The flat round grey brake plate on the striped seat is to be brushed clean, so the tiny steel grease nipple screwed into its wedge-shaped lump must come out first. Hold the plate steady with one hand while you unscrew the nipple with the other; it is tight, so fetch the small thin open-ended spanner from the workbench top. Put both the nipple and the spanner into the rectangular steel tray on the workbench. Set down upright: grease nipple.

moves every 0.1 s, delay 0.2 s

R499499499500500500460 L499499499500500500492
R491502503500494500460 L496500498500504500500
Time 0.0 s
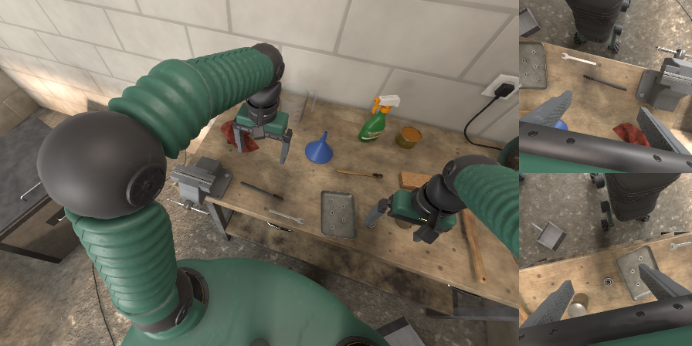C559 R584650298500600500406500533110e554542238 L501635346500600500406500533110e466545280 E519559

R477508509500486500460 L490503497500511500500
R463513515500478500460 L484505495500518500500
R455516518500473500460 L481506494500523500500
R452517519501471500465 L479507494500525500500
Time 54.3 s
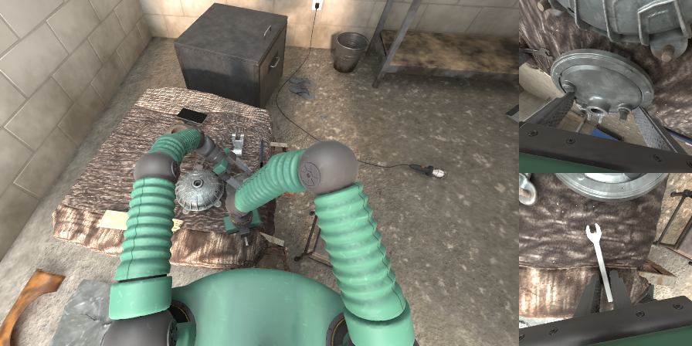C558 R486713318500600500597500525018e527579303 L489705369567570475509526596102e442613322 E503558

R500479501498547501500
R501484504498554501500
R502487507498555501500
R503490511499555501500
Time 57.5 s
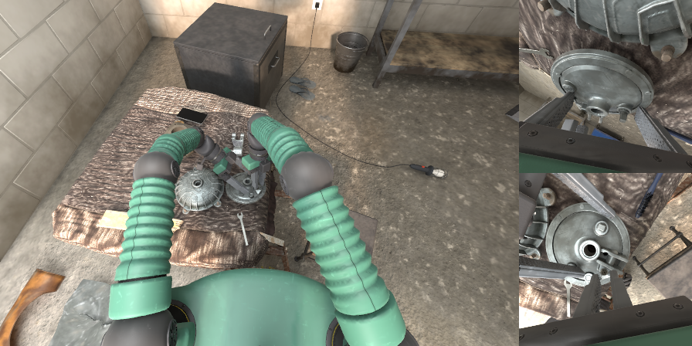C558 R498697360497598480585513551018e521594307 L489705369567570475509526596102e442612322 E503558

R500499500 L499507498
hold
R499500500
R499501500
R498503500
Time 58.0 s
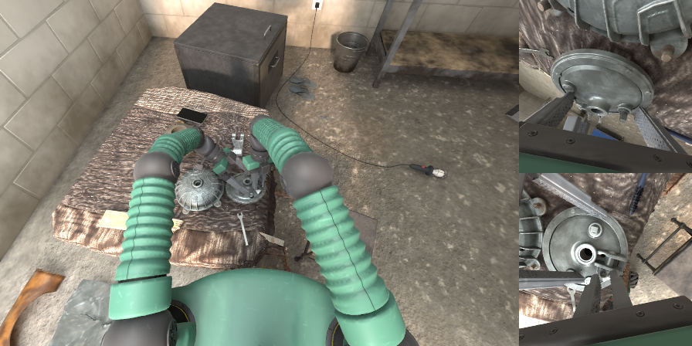C558 R498698360495598480588513545018e521594308 L489705369567570475509526596102e442612322 E503558

R498504500
R498504500
R499504499
R500503499501500501482
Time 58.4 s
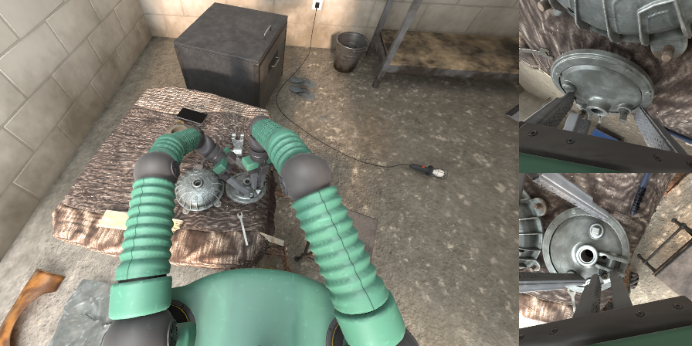C558 R497699360495598480588513545018e520595308 L489705369567570475509526596102e442612322 E503558

hold
hold
hold
R500500500500486502500
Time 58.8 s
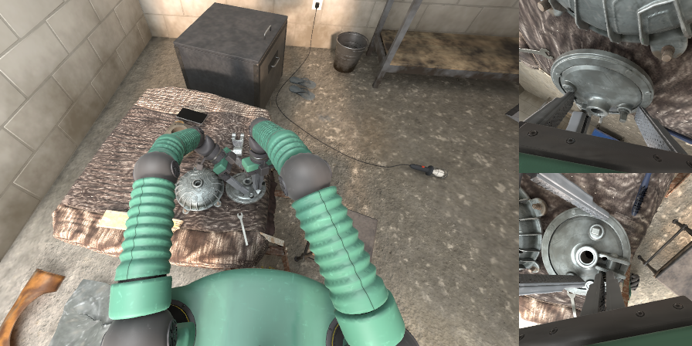C558 R497700360495598481588514545004e520595308 L489705369567570475509526596102e442612322 E503558

R500500500501463507500e511503505
R501500500502446511500
R501500500503440513500
R501500500503440513500
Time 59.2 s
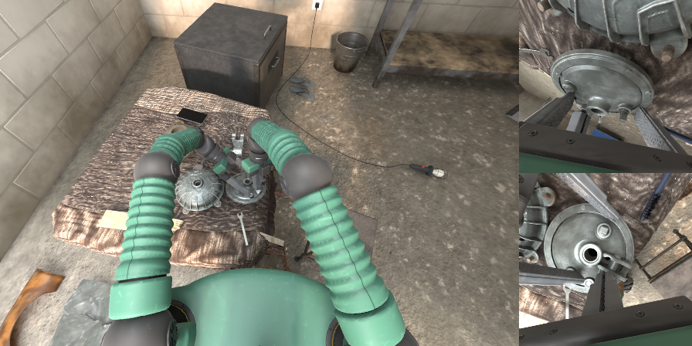C558 R497700360496598480574516565003e522595309 L489705369567570475509526596102e442613322 E503558

R500500500503440512500
R500500500503440512500
R500500500503439512500
R500500500503439513500
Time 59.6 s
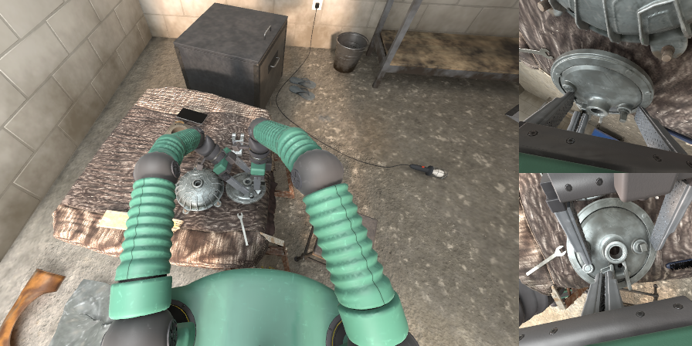C558 R497701360495598481495519598003e527595310 L489705369567570475509526596102e442613322 E503558

R500500500502439512500
R500500500503440512500
R500500500503440512500
R500500500503439513500
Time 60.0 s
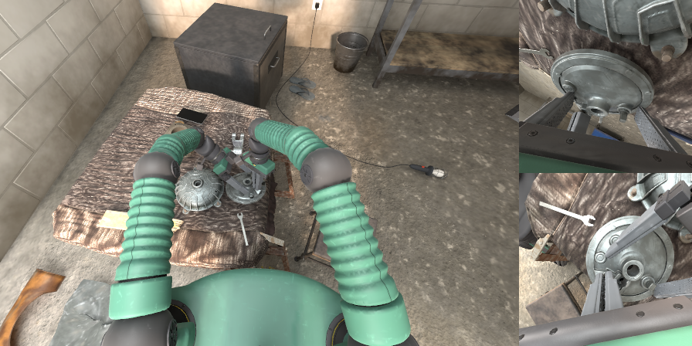C558 R497700360495598480419508558003e531596312 L489705369567570475509526596102e442613322 E503558

R500500500503439512500e514508505
R500500500503440512500
R500500500503440512500
R500499500503439513500
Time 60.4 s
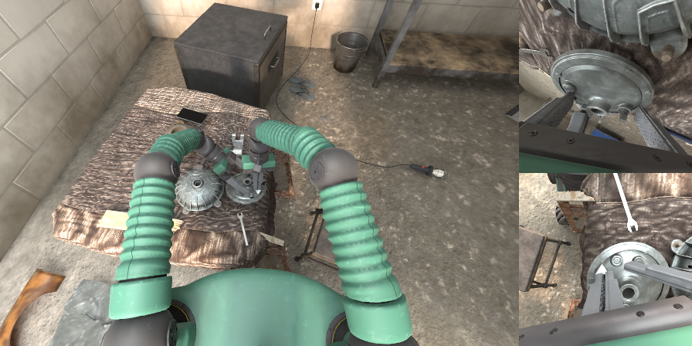C558 R497700360495598481404490474003e536598313 L489705369567570475509526596102e442613322 E503558

R500499500503439513500
R500499500503439512500
R500499500503440512500
R500499500503440512500
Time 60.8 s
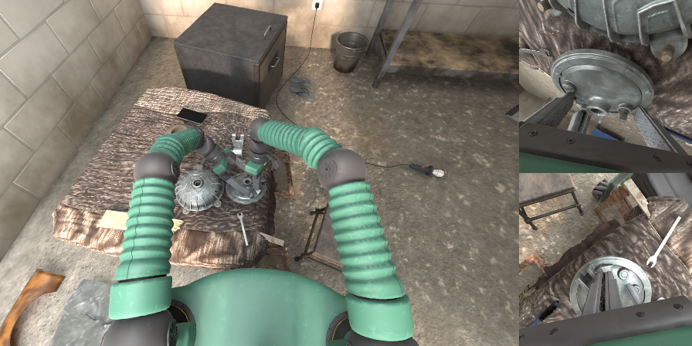C558 R497700360495598481462480410003e541601315 L489705369567570475509526596102e442613322 E503558

R500499500503439512500
R500499500503439512500e510511502
R500499500503440513500
R500499500503440513500
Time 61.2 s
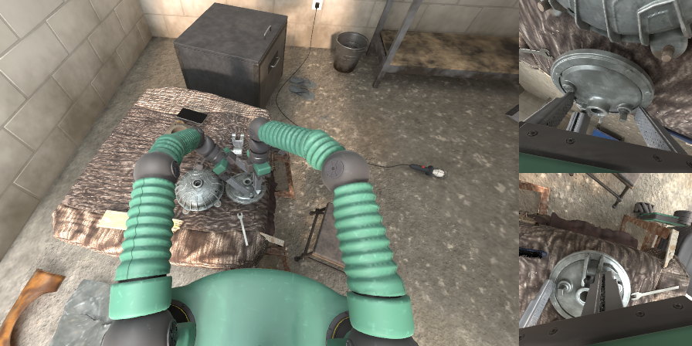C558 R497700360496598480548485414003e543603315 L489705369567570475509526596102e442613322 E503558

R500499500503439513500
R500499500503439512500
R500499500503440512500
R500499500503453510500
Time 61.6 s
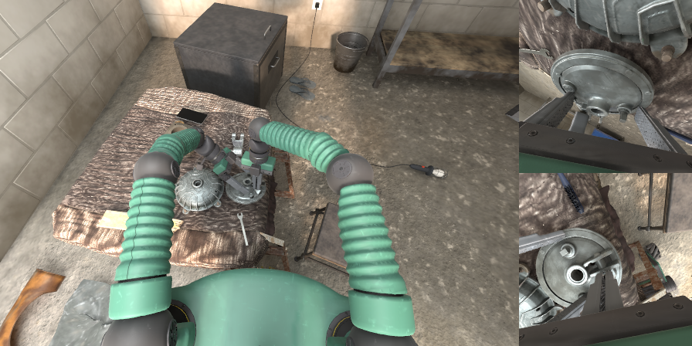C558 R497700360495598480598501482003e547607316 L489705369567570475509526596102e442612322 E503558

R500499500501476506500
R500499500500493502500
hold
hold
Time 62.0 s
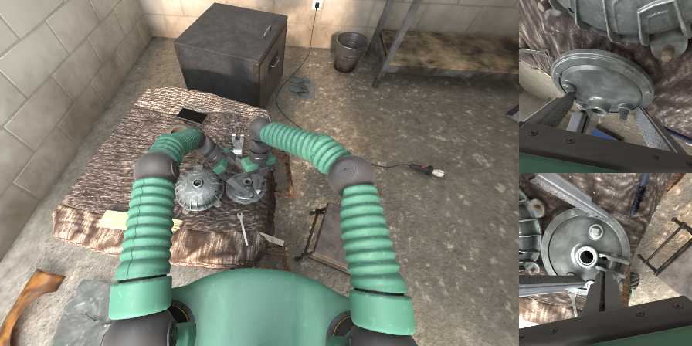C558 R497700360495598480588513545003e548609317 L489705369567570475509526596102e442613322 E503558

R500499500500500500510
R500499500500500500509
hold
hold
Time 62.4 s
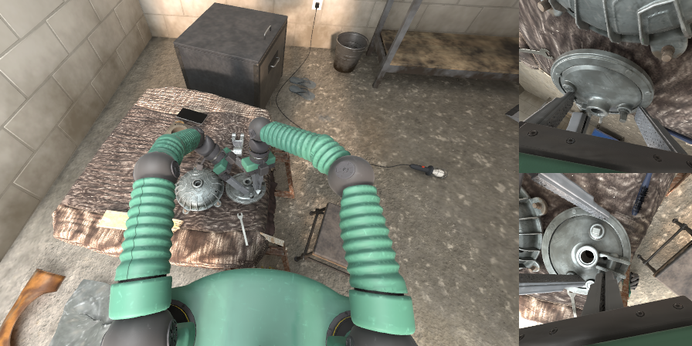C558 R497700360495598480588514546012e548609317 L489705369567570475509526596102e442613322 E503558

R501500500500513498500
R501500500499536493500e499498500
R500500500497554489500
R499499500497560488500
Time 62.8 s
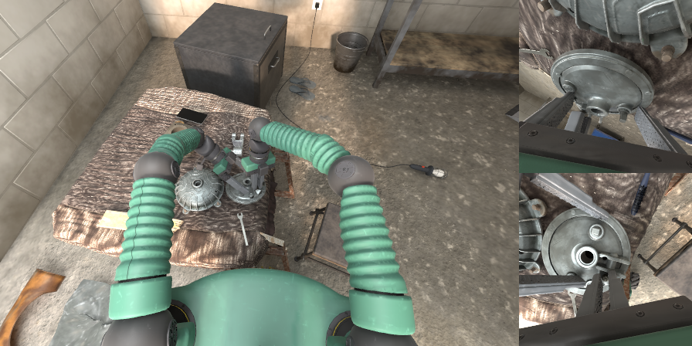C558 R497700360495598480591513540012e548609317 L489705369567570475509526596102e442613322 E503558

R500499500497561488500
R501499499497560488500
R501499500497560488500e494495499
R500499500497561488500
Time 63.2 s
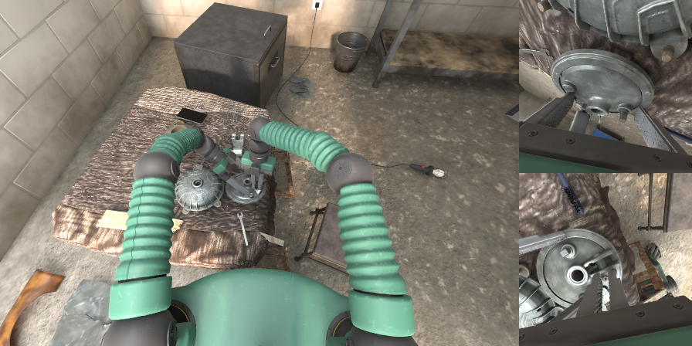C558 R497700360495598481587495450012e545605316 L489705369567570475509526596102e442612322 E503558

R500500500497561488500
R500499500497560488500
R500499500497560488500
R500499500496560488500
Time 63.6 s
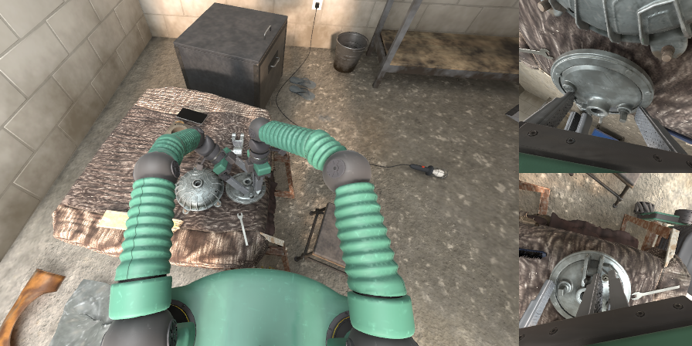C558 R497700360495598481527483405012e543603315 L488705369567570475509526596102e442613322 E503558

R501499500496560488500e493498498
R500499500497561488500
R500499499497561488500
R500499499497560488500
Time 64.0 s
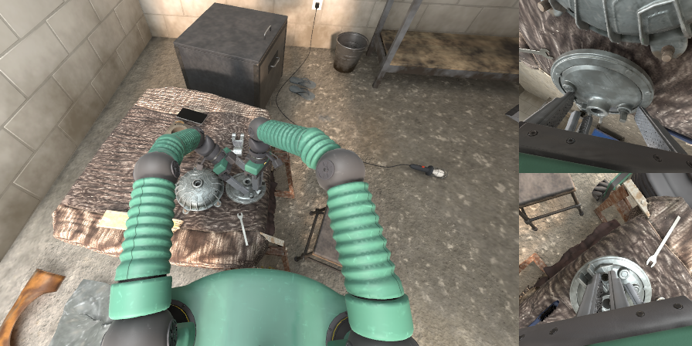C558 R497700360495598480442481421012e539600314 L489705369567570475509526596102e442613322 E503558

R501500500497560488500
R500500500497560488500
R500499500497560488500
R501499500497560488500
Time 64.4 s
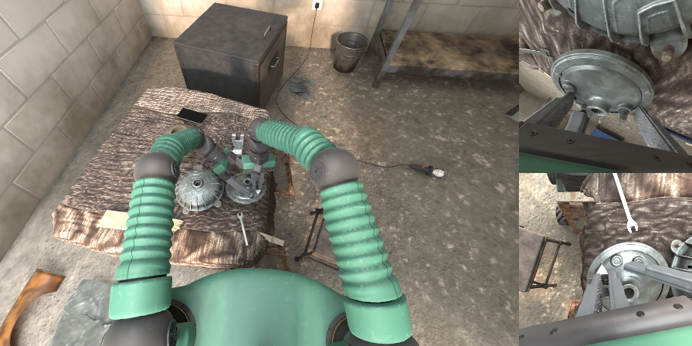C558 R497700360495598480400494496012e535598313 L489705369567570475509526596102e442613322 E503558

R501499500497561488500
R500499500497561488500e491499497
R500499500497560488500
R500500500497560488500
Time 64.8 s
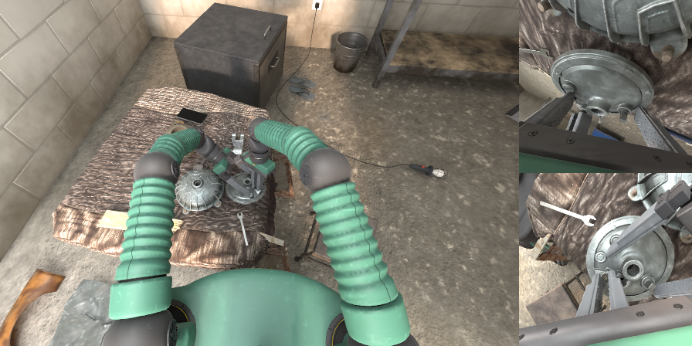C558 R497700360495598480433512574012e530596311 L489705369567570475509526596102e442613322 E503558

R500500500497560488500
R501499500497560488500
R500499499497560488500
R500500499497560488500
